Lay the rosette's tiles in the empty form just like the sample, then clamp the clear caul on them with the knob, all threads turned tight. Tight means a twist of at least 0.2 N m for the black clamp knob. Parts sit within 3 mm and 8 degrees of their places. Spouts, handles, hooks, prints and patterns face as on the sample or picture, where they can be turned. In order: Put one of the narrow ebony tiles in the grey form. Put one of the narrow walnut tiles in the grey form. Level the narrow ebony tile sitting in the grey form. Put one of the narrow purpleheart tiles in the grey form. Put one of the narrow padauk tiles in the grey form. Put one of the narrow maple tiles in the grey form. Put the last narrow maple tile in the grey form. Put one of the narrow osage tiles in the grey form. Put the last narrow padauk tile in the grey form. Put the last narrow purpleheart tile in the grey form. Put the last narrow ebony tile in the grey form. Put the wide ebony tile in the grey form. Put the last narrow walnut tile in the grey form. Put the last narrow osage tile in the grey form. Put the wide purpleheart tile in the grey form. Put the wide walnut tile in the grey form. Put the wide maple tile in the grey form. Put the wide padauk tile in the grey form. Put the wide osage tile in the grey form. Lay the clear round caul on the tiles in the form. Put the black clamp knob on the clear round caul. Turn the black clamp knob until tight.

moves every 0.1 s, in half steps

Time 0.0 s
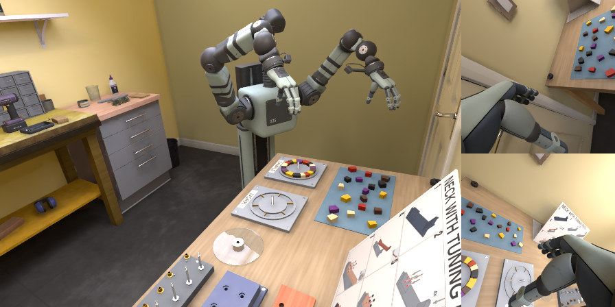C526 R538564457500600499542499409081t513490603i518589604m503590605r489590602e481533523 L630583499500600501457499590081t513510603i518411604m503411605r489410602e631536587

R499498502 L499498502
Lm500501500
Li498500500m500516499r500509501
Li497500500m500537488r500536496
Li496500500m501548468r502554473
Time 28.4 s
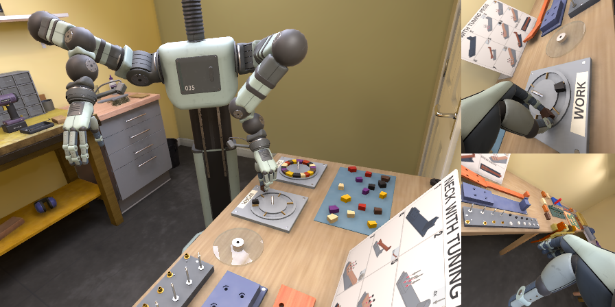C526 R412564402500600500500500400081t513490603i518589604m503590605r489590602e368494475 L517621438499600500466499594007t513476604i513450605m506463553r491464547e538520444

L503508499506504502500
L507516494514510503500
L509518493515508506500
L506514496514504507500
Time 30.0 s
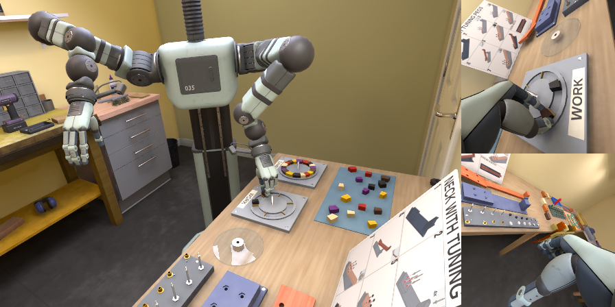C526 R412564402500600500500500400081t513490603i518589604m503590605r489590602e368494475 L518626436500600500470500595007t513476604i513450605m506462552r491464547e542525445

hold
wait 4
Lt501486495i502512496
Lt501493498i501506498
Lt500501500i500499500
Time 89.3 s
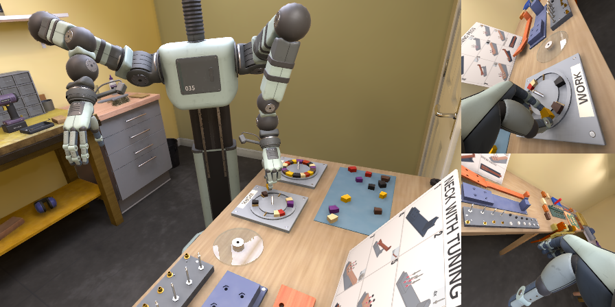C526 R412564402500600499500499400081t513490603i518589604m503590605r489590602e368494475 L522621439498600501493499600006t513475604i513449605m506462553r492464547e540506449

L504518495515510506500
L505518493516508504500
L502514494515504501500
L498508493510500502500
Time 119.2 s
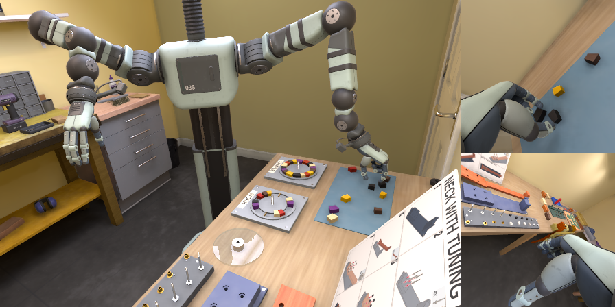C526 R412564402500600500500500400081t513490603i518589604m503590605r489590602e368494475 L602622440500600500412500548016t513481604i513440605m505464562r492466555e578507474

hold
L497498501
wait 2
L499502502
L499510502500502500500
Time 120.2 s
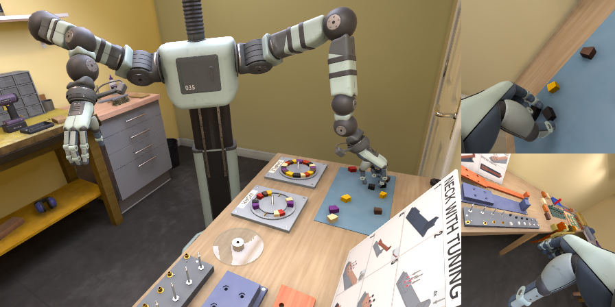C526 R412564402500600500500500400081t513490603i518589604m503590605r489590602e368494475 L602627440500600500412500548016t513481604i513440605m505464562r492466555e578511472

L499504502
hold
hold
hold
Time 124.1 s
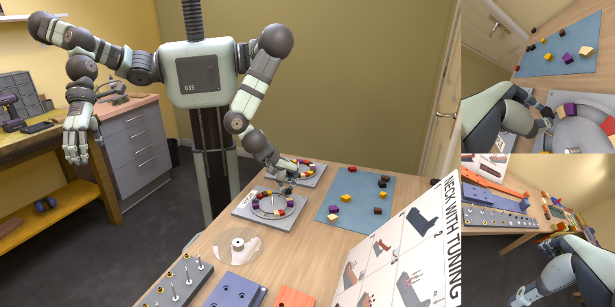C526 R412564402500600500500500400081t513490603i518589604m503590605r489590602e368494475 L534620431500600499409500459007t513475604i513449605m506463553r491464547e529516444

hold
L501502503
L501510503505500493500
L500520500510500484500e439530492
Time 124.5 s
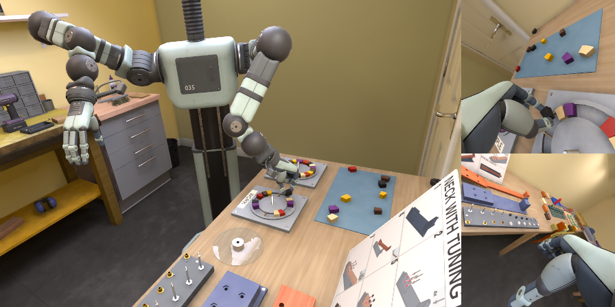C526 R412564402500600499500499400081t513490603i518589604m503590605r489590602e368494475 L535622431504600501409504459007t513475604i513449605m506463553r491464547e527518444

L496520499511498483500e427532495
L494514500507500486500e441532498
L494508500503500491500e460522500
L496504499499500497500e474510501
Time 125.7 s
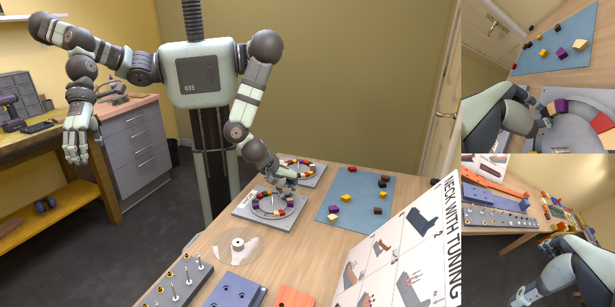C526 R412564402500600500500500400081t513490603i518589604m503590605r489590602e368494475 L534625430501600501409501459007t513475604i513449605m506463553r491464547e523519443

Lt500501500i500501500
Li500499500
hold
Lt500500499i500499500
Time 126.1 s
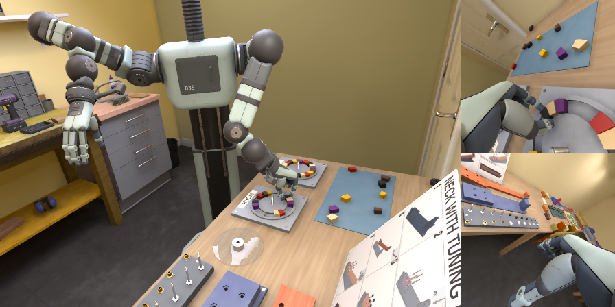C526 R412564402500600500500500400081t513490603i518589604m503590605r489590602e368494475 L534625430501600501409501459009t513477604i513448605m506463553r491464547e522519443

Lt500501500i500498500
Lt500505500i500494500
Lt500506501i500491500m500501504r500501504
Lt500504500i500491500m500501503r500502505
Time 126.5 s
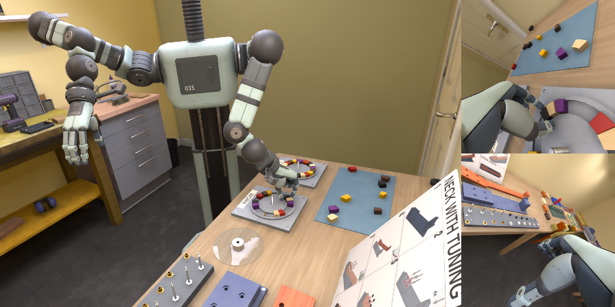C526 R412564402500600500500500400081t513490603i518589604m503590605r489590602e368494475 L534625430501600501409501459015t513480604i513442605m506463555r491465549e522519443

Lt500503500i500496500m500500505r501502506
L501500503i499500500m500500505r500501504
L501498503t500502500i500502500m500500505r500500503
L505490504t500502501
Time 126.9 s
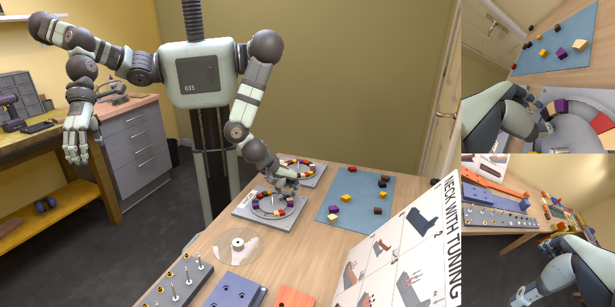C526 R412564402500600500500500400081t513490603i518589604m503590605r489590602e368494475 L534625430501600501409501459018t512482604i513440605m506464561r491467554e523519443

L509478503t500501501
L530472507498506499500t500498500m499500501
L562474512497516501500
L590482516499524502500
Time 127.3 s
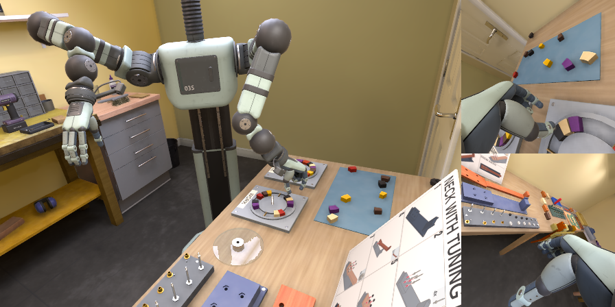C526 R412564402500600500500500400081t513490603i518589604m503590605r489590602e368494475 L543620432501600500406501466017t513482604i513440605m505464562r491466555e528514445

L600488518500526500500m500500501
L602492518500524500500
L600494518500524500500
L599496515500524500500
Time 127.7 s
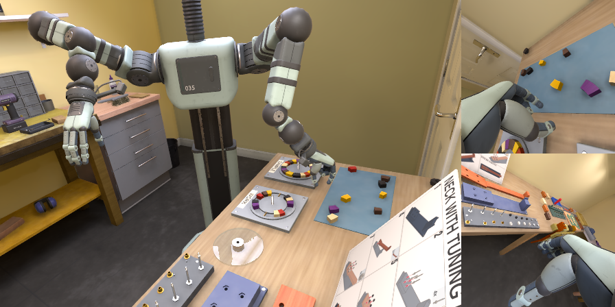C526 R412564402500600500500500400081t513490603i518589604m503590605r489590602e368494475 L564619435500600501401500484016t513481604i513440605m505464563r491466555e541508449

L598498517500522500500
L600498518498522499500
L600500518498522499500
L600502518500522500500
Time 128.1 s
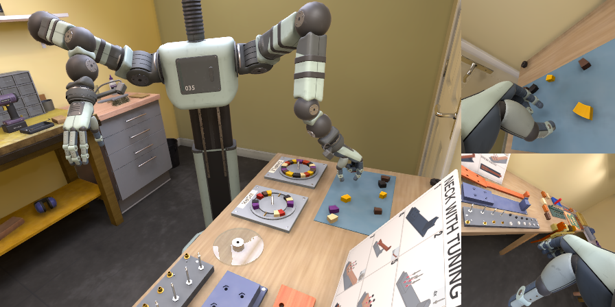C526 R412564402500600500500500400081t513490603i518589604m503590605r489590602e368494475 L585619439500600500400500500016t513481604i513440605m505464563r491466555e554506455

L598504517500522500500
L597506514498522499500
L594508516498522499500
L580510515500516500500
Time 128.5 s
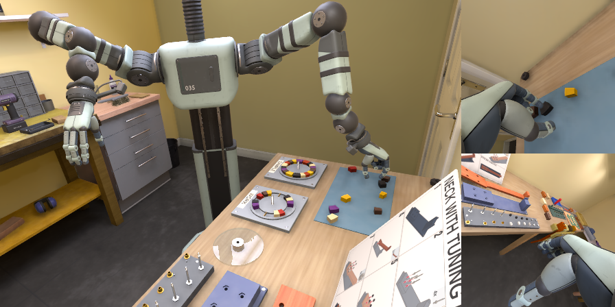C526 R412564402500600500500500400081t513490603i518589604m503590605r489590602e368494475 L606621442500600500401500515016t513481604i513440605m505464563r491466555e567507463

L558510511500510500500
L532506505
hold
hold
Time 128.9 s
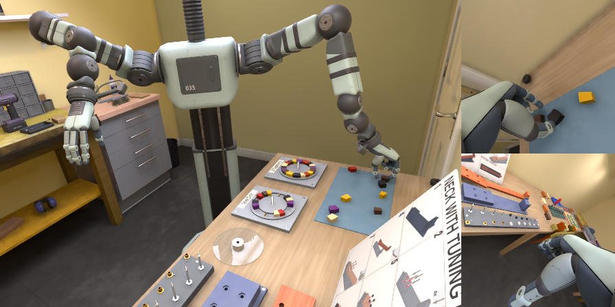C526 R412564402500600500500500400081t513490603i518589604m503590605r489590602e368494475 L612622443500600500402500518016t513481604i513440605m505464563r491466555e572509466

L497498503
hold
hold
hold
L497498503
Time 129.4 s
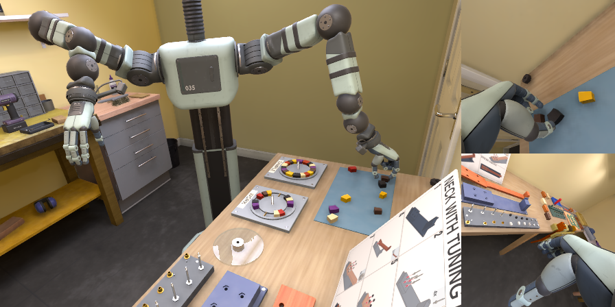C526 R412564402500600500500500400081t513490603i518589604m503590605r489590602e368494475 L612622443500600500402500518016t513481604i513440605m505464563r491466555e572509466

hold
hold
hold
L499506502500502500500
L499514502
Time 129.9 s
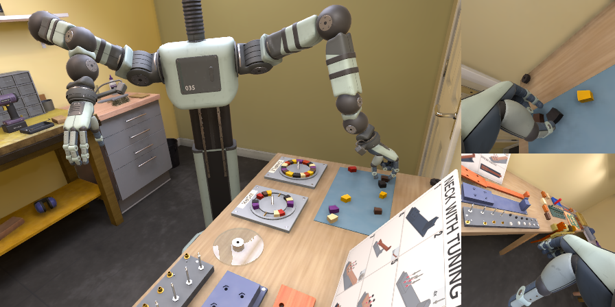C526 R412564402500600499500499400081t513490603i518589604m503590605r489590602e368494475 L611623443500600500402500519016t513481604i513440605m505464563r491466555e572509466

L499520502
L499520502
L499516502
L497510501
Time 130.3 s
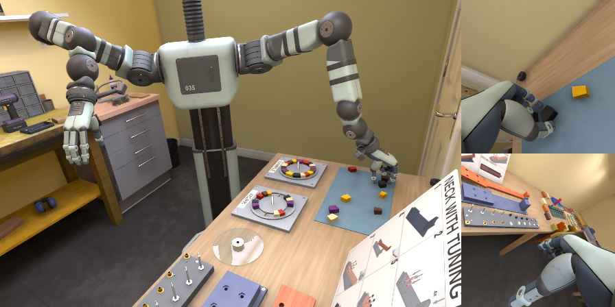C526 R412564402500600500500500400081t513490603i518589604m503590605r489590602e368494475 L611627443500600500402500519016t513481604i513440605m505464563r491466555e572513465

hold
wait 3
Lt500499500i500501500
Lt500496500i500505500
hold
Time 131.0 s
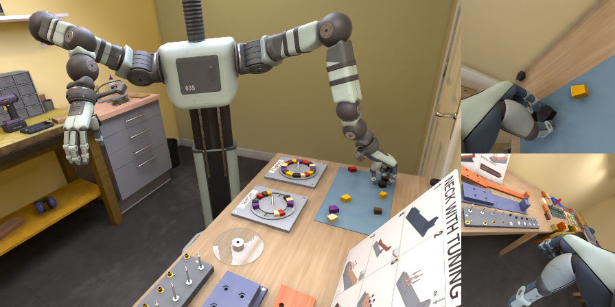C526 R412564402500600500500500400081t513490603i518589604m503590605r489590602e368494475 L611628443500600500402500519013t513479604i513443605m505464563r491466555e572514464

Lt500496500i500505500
Lt500496500i500505500
Li500505500
Lt500497500i500505500
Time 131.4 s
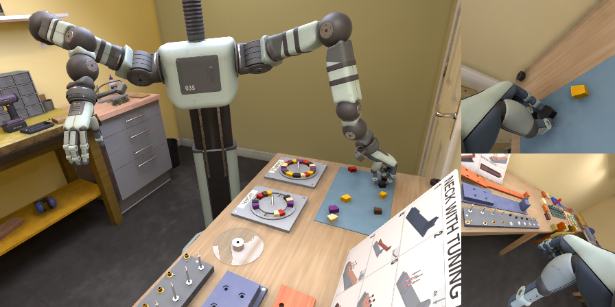C526 R412564402500600500500500400081t513490603i518589604m503590605r489590602e368494475 L611628443500600500402500519008t513476605i513447606m505464563r491466555e572514464

Li500504499
Lt500492498i501508497m500500498r500500499
Lt501487496i502513495m500500497r500500497
L499496502t501486495
L499484502t501485495i502513495m500500497
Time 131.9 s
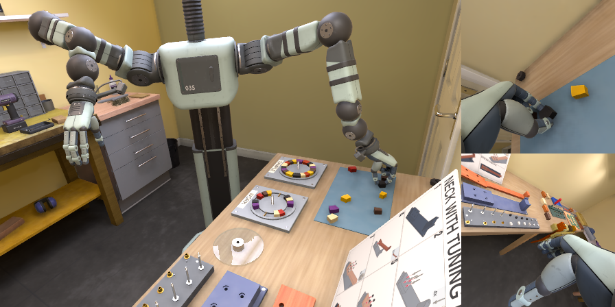C526 R412564402500600500500500400081t513490603i518589604m503590605r489590602e368494475 L611628443500600500402500519006t513475604i513449605m505463560r491466553e572514464

L494470500500498500500m500500497r500500498
L461466490500482500500i502514495r500500498
L427472479500464500500t502486496m500500497r500500498
L408480472500454500500
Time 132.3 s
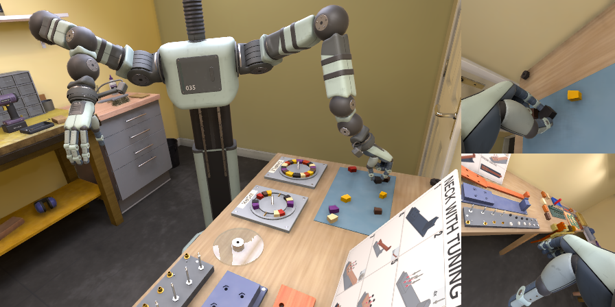C526 R412563402499600499500499400081t513490603i518589604m503590605r489590602e368494475 L604622440500600500400500506006t512475604i513449605m505463557r491466551e567509462

L402484470500452500500m500500497r500499498
L402488470500452500500
L404490471500454500500
L406492472502454501500m500499498r500499498
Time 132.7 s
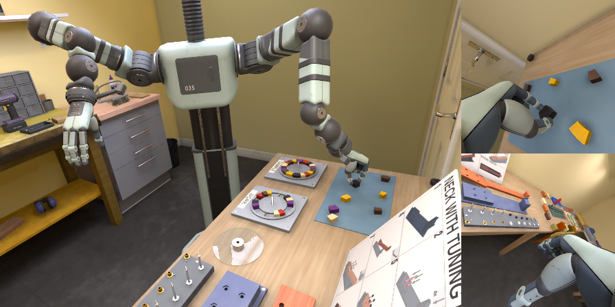C526 R412564402500600500500500400081t513490603i518589604m503590605r489590602e368494475 L583619433500600499404500472006t513475604i513449605m505463554r491465549e554510453

L404494471501454503500
L402496470499456502500
L404496471500456500500
L404496471500456500500
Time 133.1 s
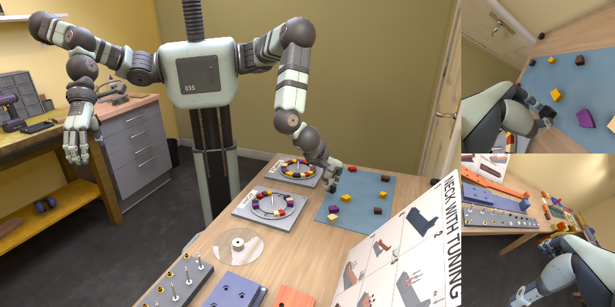C526 R412564402500600499500499400081t513490603i518589604m503590605r489590602e368494475 L563618426500600499418500442007t513475604i513449605m505462553r491465547e541515447

L406496472500456500500
L406498472500458500500
L406500472499458502500
L406502472499458502500e421546490
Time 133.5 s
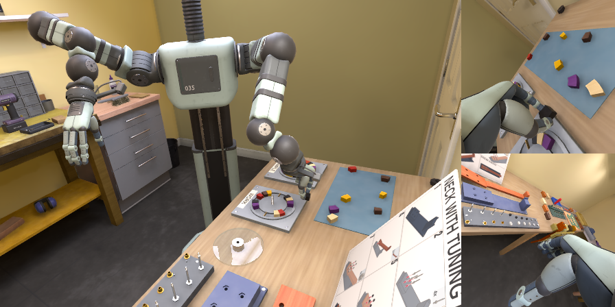C526 R412564402500600500500500400081t513490603i518589604m503590605r489590602e368494475 L543618419501600499441500419007t513475604i513449605m505462553r491465547e528523443

L406502472502458501500
L408506472502460501500
L413508475499464502500
L434508482499478502500
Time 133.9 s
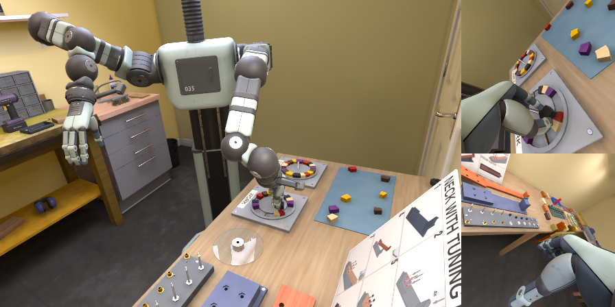C526 R412564402500600499500499400081t513490603i518589604m503590605r489590602e368494475 L523619413501600500467500406007t513475604i513449605m505462553r491465547e510535443

L457506490499490502500
L482502498
L497500501
hold
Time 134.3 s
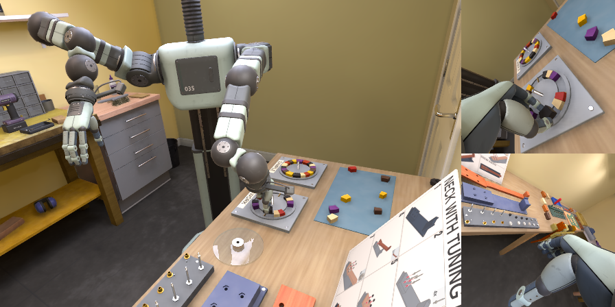C526 R412564402500600499500499400081t513490603i518589604m503590605r489590602e368494475 L517620411500600500471500404007t513475604i513449605m505462553r491465547e506539444

hold
hold
hold
L504498506
L507498505
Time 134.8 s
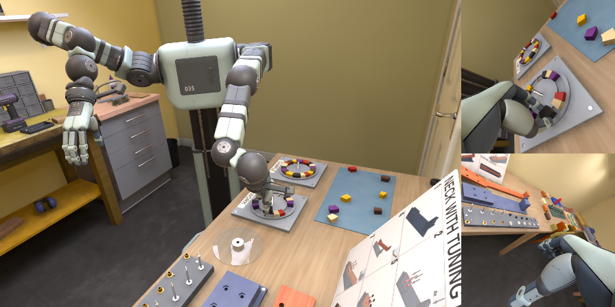C526 R412564402500600500500500400081t513490603i518589604m503590605r489590602e368494475 L517620411500600499471500404007t513475604i513449605m505462553r491465547e506539444

hold
hold
hold
L504512508494500500500e513496499
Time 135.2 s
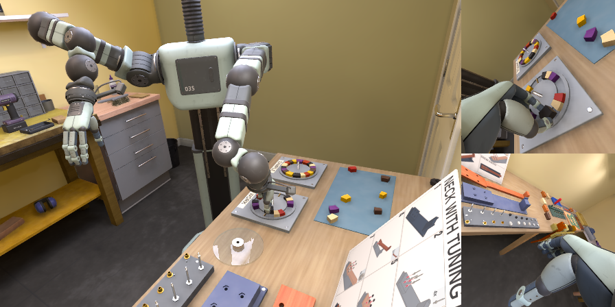C526 R412564402500600500500500400081t513490603i518589604m503590605r489590602e368494475 L517620411500600499471499404007t513475604i513449605m505462553r491465547e506539444

L502520511487502501500
L504518512484502503500
L504512512486502503500
L503506510
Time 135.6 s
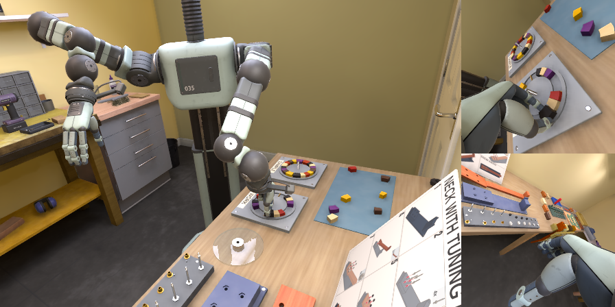C526 R412564402500600500500500400081t513490603i518589604m503590605r489590602e368494475 L518624412499599490470490405007t513475604i513449605m505462553r491465547e515536442

L503502510e513488500
Re502500494 L504500512e509486499
L504500512
L504504508510500497500
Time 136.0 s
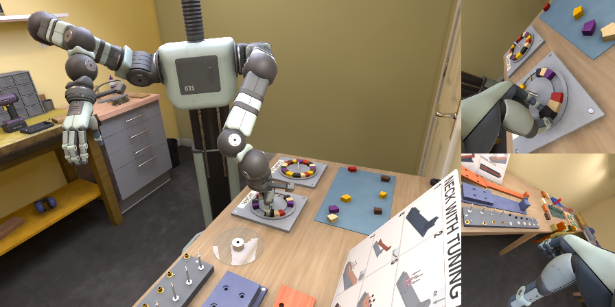C526 R412563402500600499500499400081t513490603i518589604m503590605r489590602e368494475 L518625413498599489470489405007t513475604i513449605m505462553r491465547e518533442

L504508501517500494500
L498506499517500495500i502511496r500499500
L497502501510502497500
L501500503504502500500
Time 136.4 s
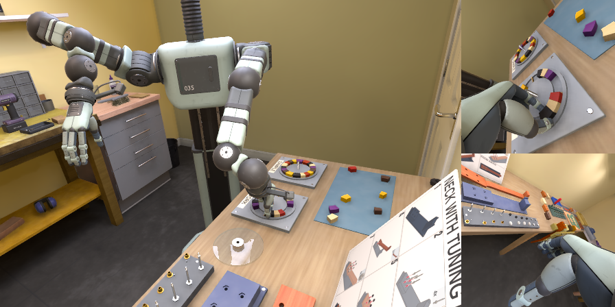C526 R411564402500600500500500400081t513490603i518589604m503590605r489590602e368494475 L518626413502600499469500405007t513476604i513450605m505462553r491464547e507541444

hold
hold
hold
Lt501488497i501509497
Lt500496499i500503499
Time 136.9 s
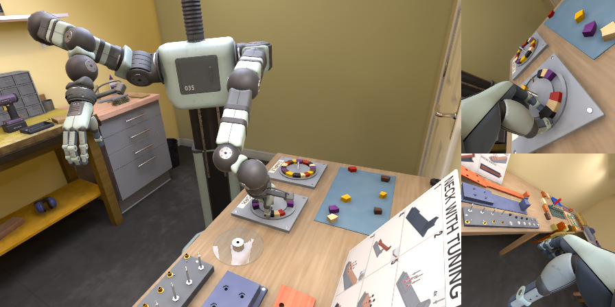C526 R412564402500600500500500400081t513490603i518589604m503590605r489590602e368494475 L518626413502600500469500405007t513475604i513450605m505462553r491464547e507541444

Lt500501500i501500500
Li500499500
Lt500501500
Lt500501500i500499500
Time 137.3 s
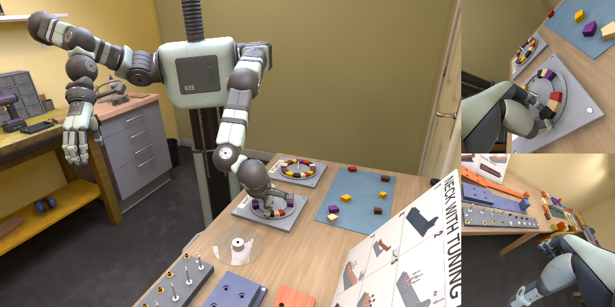C526 R412564402500600500500500400081t513490603i518589604m503590605r489590602e368494475 L518626413502600500469500405010t513478605i513449605m505462553r491464547e507541444

L500500504500500500500t500503500i500496500
Lt500505500i499492500m500501502r500501502
Li499490501m500502504r500501504
Lt500501500i499490501m500502506r500501504
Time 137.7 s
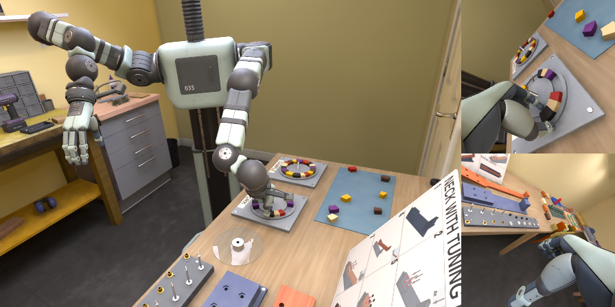C526 R412564402500600500500500400081t513490603i518589604m503590605r489590602e368494475 L518626413502600500469501405016t512482605i513444605m505463555r491465549e506542444

Li499492501m500501506r500501505
Lm500499505r500501504
L503496503m500499504r500501504
L507484505i500497500m500500502
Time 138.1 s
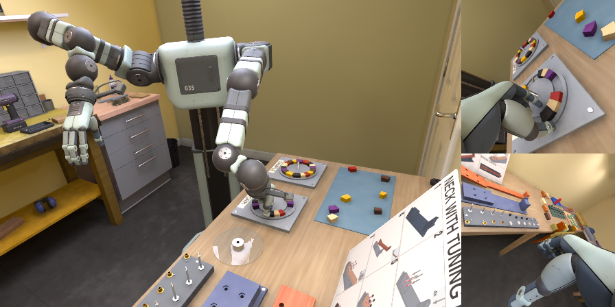C526 R412564402500600500500500400081t513490603i518589604m503590605r489590602e368494475 L518625413502600500469501405018t512481605i512437606m505464561r491466554e506541444

L516474504500506500500i500501500m500500501
L544472501500528500500i500504500
L576476502500552500500
L596482501499562502500i500503500
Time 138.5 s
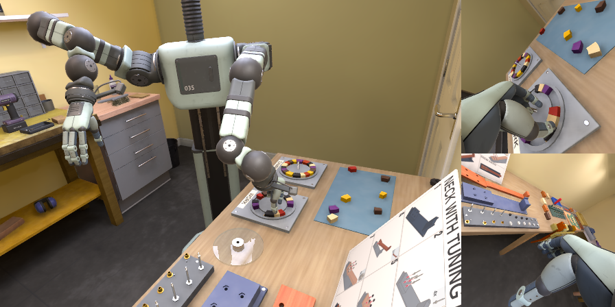C526 R412564402500600500500500400081t513490603i518589604m503590605r489590602e368494475 L526620412502600500451501413017t512481605i512439606m505464562r491466555e510533443

L600488501499564502500
L600492501500562500500
L598494500498562499500
L596496499498560499500
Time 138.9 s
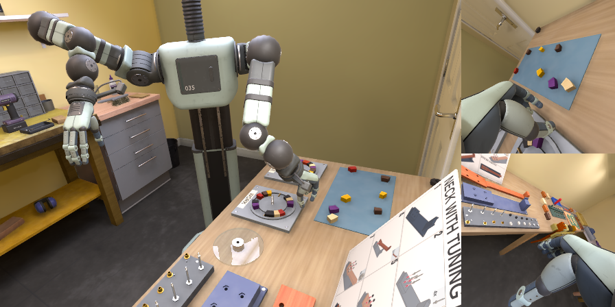C526 R412564402500600500500500400081t513490603i518589604m503590605r489590602e368494475 L547619412501600500417500444017t512481605i512440606m505464562r491466555e522521443

L597498497500560500500
L599498498500558500500
L599500498500558500500
L599502498498558499500
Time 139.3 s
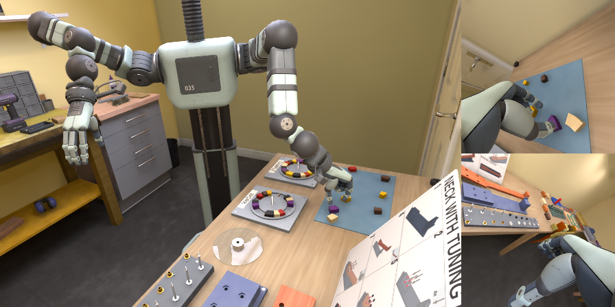C526 R412564402500600500500500400081t513490603i518589604m503590605r489590602e368494475 L568619411500600500401500484017t512481605i512440606m505464562r491466555e533514445

L597504497498556499500
L594506499500554500500
L588510498500550500500
L568510500498534499500
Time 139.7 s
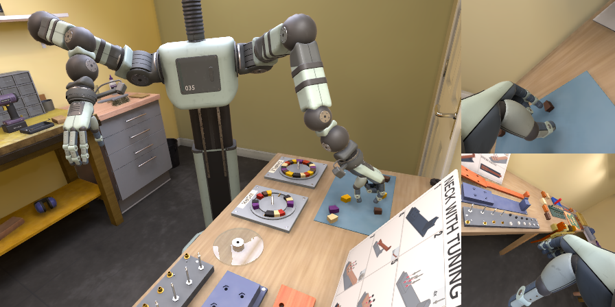C526 R412564402500600500500500400081t513490603i518589604m503590605r489590602e368494475 L588620411500600500403500524017t512481605i512440606m505464562r491466555e545513449

L544508501498516499500
L521504501500506500500
hold
hold
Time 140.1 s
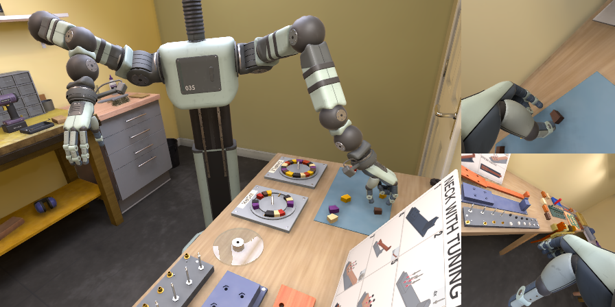C526 R412564402500600500500500400081t513490603i518589604m503590605r489590602e368494475 L594622411500600500405500531017t512481605i512440606m505464562r491466555e549514450

hold
hold
hold
L497500501
L496500500
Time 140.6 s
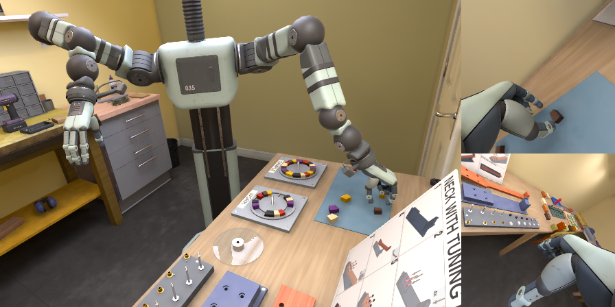C526 R412564402500600500500500400081t513490603i518589604m503590605r489590602e368494475 L593622411500600500405500531017t512481605i512440606m505464562r491466555e549514449

hold
hold
L499498502
hold
L499502502
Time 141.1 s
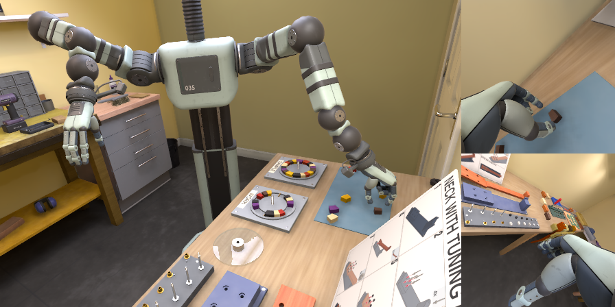C526 R412564402500600500500500400081t513490603i518589604m503590605r489590602e368494475 L593622411500600500405500531017t512481605i512440606m505464562r491466555e549514449

L501510503
L501516503500502500500
L502520501
L500520500
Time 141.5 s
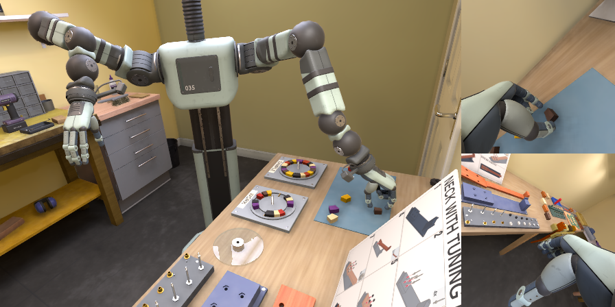C526 R412564402500600500500500400081t513490603i518589604m503590605r489590602e368494475 L593626410500600500405500532017t512481605i512440606m505464562r491466555e549517449

L499514502
L499506502
hold
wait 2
L499498502t500496500i500505500
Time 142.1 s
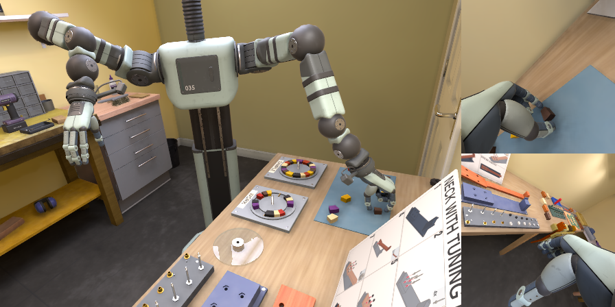C526 R412564402500600500500500400081t513490603i518589604m503590605r489590602e368494475 L593627410500600500405500532017t512481605i512440606m505464562r491466555e549519448

Lt500495500i500507500
Lt500495500
Lt500495500i501507500
Lt500496500i501507500
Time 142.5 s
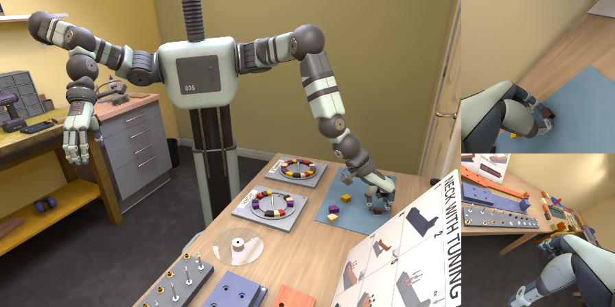C526 R412564402500600500500500400081t513490603i518589604m503590605r489590602e368494475 L593627410500600500405500532009t513476605i513446606m505464562r491466555e549519448

hold
Lt501495498i501507497
Lt501489496i502511495m500500498r500500498
Lt501484495i502514494m500500497
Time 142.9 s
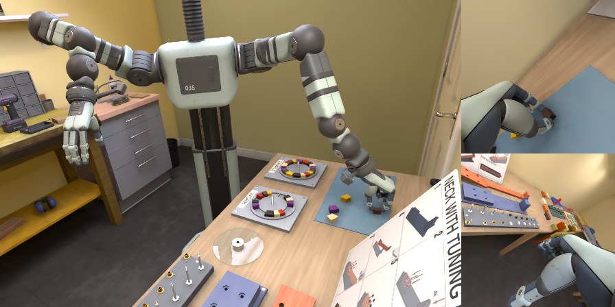C526 R412564402500600500500500400081t513490603i518589604m503590605r489590602e368494475 L593627410500600500405500532007t513476605i513449605m505464562r491466555e549519448

Lr500500497
L499490502m500500497
L499472504m500500497r500500498
L482454504500494500500r500500498
